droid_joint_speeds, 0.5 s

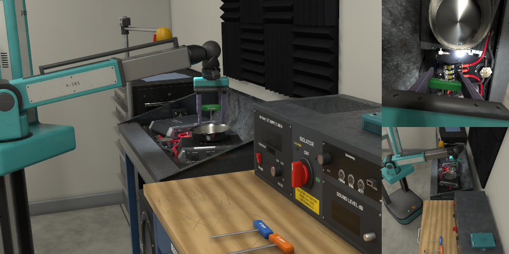R joints -51 98 228 5 -98 -70, 495 593 910, -7 5 -100, -85 -53 3, 75. Torso joints 559. Camera 1457 -1221 1340, -49 84 -22, 87 49 -5

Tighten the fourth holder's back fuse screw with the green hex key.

[-0.01, 0.00, -0.001, -0.01, -0.01, 1.69, 0.49, 0.000]
